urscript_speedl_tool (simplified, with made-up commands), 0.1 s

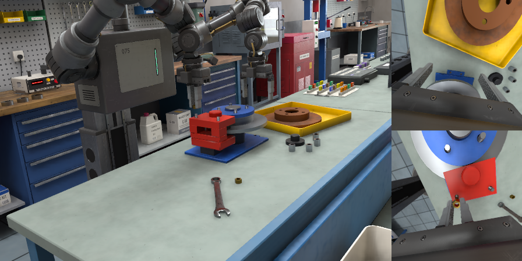R -22 283 1257, -1 100 0, 74 0 -67, 16. L 217 317 1482, 0 100 0, 72 0 -69, 110. Base. Camera 459, -2 29 96, 100 7 0

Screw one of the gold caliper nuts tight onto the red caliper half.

right: speedl(in_tool([0.006, 0.001, 0.037, 0.00, 0.00, 0.00]), a=5)
right: rq_move(235)
left: speedl(in_tool([0.000, 0.000, 0.000, 0.00, 0.00, 0.00]), a=5)
left: rq_move(1)
set_base([0.000, 0.000, 0.00])
